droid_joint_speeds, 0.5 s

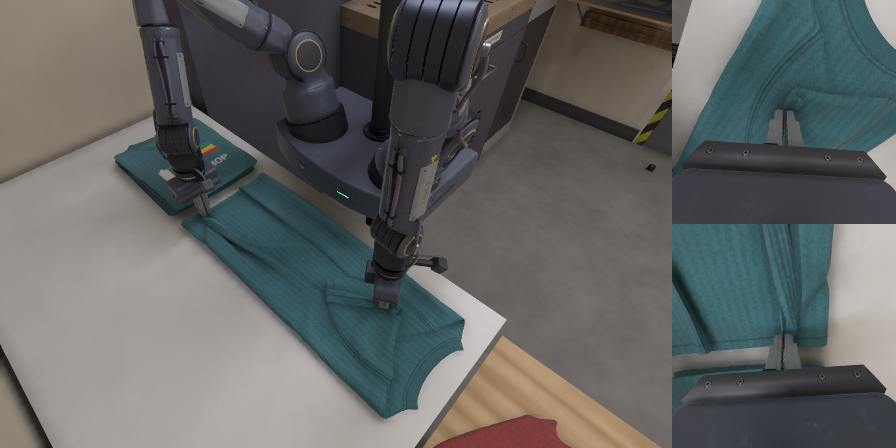R joints 11 46 5 117 -59 27 -42, 397 -220 29, 0 0 -100, 100 -1 0, 2. L joints -3 40 -29 135 -26 2 -52, 290 282 34, 0 1 -100, 85 52 0, 4. Torso joints 572. Base. Camera 668 495 756, -48 -45 -75, -69 73 0

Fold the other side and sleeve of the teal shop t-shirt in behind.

[-0.01, -0.02, -0.02, 0.04, -0.02, -0.03, 0.02, 0.66, -0.02, 0.01, -0.02, 0.03, 0.00, -0.03, 0.01, 0.66, 0.000, 0.000, 0.000, 0.000]
